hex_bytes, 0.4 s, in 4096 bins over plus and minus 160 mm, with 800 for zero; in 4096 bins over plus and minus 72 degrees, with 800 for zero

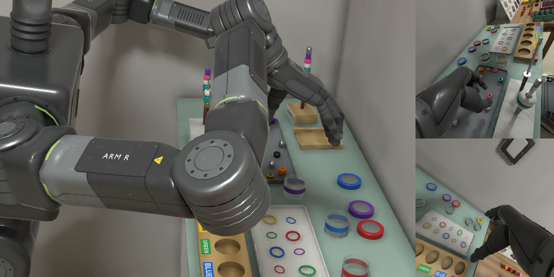R 165 529 987, 0 100 0, 100 0 7, 96, tips 15 -12 123, 21 106 124, 4 106 125, -13 107 122, -28 104 102. L 108 751 1421, -25 93 -28, -74 0 67, 13, tips 15 -27 125, 15 -66 126, 6 -43 74, -10 -40 66, -21 -39 59. Base. Camera 1584, 2 48 88, 100 -4 0

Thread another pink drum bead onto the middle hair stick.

8008008008008008000008008008008008008008008008008008008008008008007CD80088080C8077FBDF8800800800800800800800800800800800800800800800800800800
